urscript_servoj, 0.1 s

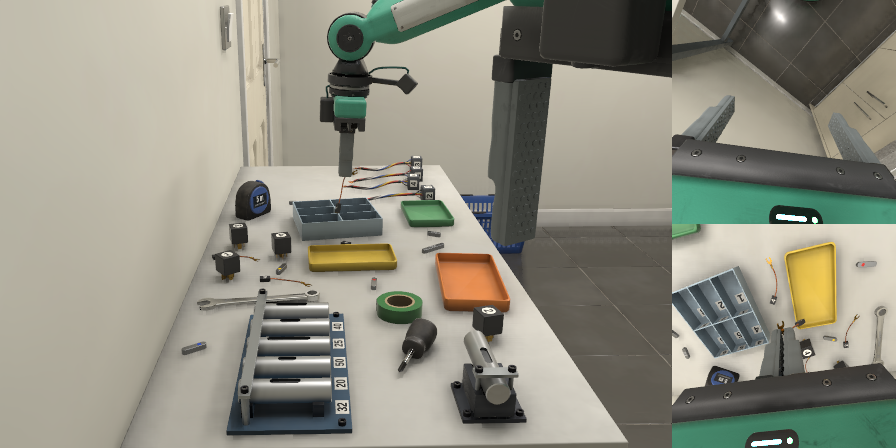R joints 37 121 -68 85 119 -65 -8, 237 -834 143, 4 -3 -100, 48 88 -1, 2. L joints 105 3 -79 75 -79 105 -105, 570 -88 323, 0 0 -100, 0 100 0, 110. Torso joints 616. Camera 792 59 423, -49 -81 -34, -86 52 0
servoj([0.6443, 2.1166, -1.1955, 1.4778, 2.0777, -1.1356, -0.1474]) # right
rq_move(250) # right
servoj([1.8267, 0.0595, -1.3718, 1.3165, -1.3704, 1.8360, -1.8322]) # left
rq_move(0) # left
set_torso([0.616])

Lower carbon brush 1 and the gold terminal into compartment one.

servoj([0.6936, 2.1011, -1.2902, 1.3687, 2.0955, -1.1714, -0.3489]) # right
rq_move(244) # right
